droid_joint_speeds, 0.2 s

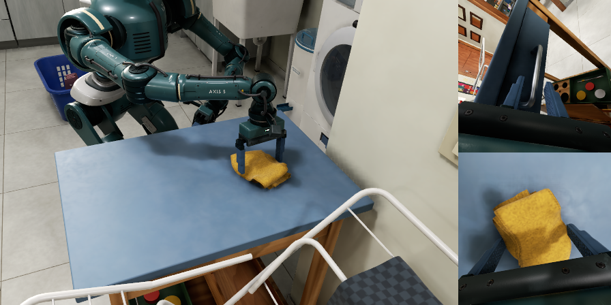R joints 89 22 -82 48 77 -91 57, 646 -227 850, 11 -8 -99, -51 -86 1, 110. L joints 48 27 -86 104 92 -15 -116, 348 -135 747, 3 -96 -28, -33 26 -91, 36. Torso joints 264. Base. Camera 945 -1002 1494, -36 71 -60, 87 49 5

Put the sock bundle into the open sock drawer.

[-0.16, -0.01, -0.01, -0.04, -0.07, 0.16, -0.01, 0.00, 0.00, -0.08, -0.01, -0.08, -0.03, 0.01, 0.03, 0.67, -0.001, 0.000, 0.000, 0.00]
